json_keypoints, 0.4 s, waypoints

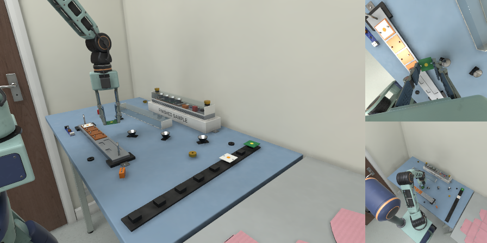R 394 243 81, 0 0 -100, 95 -31 0, 39. Base. Camera 97 -579 355, 59 73 -34, 77 -64 -4
{"arm": {"points": [393.8, 243.6, 200.8, 365.7, 252.3, 80.8, 421.7, 234.1, 80.8]}, "base": [0.0, 0.0, 0.000]}

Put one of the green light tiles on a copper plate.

{"arm": {"points": [349.2, 325.9, 198.4, 325.7, 328.3, 78.4, 373.6, 324.0, 78.5]}}
